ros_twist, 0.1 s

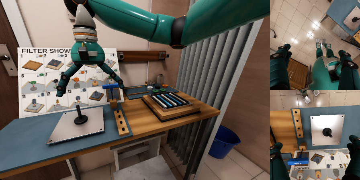R 456 -221 128, -1 2 -100, 53 85 1, 126, tips 0 -93 134, 12 92 135, -12 92 135. L 342 184 388, -1 0 -100, 0 -100 0, 126, tips 0 75 145, 12 -74 147, -12 -74 147. Base. Head -52 22. Camera 165 -73 251, 58 -73 -37, -78 -62 0

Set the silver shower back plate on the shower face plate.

right_twist: {linear: {x: 0.083, y: 0.115, z: -0.121}, angular: {x: -0.02, y: -0.02, z: 0.00}}
right_gripper: {position: 0.126}
right_thumb: {thumb_x: 0.000, thumb_y: 0.000, thumb_z: 0.000}
right_index: {index_x: 0.000, index_y: 0.000, index_z: 0.000}
right_middle: {middle_x: 0.000, middle_y: 0.000, middle_z: 0.000}
left_twist: {linear: {x: 0.000, y: 0.000, z: 0.000}, angular: {x: 0.00, y: 0.00, z: 0.00}}
left_gripper: {position: 0.126}
left_thumb: {thumb_x: 0.000, thumb_y: 0.000, thumb_z: 0.000}
left_index: {index_x: 0.000, index_y: 0.000, index_z: 0.000}
left_middle: {middle_x: 0.000, middle_y: 0.000, middle_z: 0.000}
cmd_vel: {linear: {x: 0.000, y: 0.000}, angular: {z: 0.00}}
head: {pan: 0.00, tilt: 0.00}
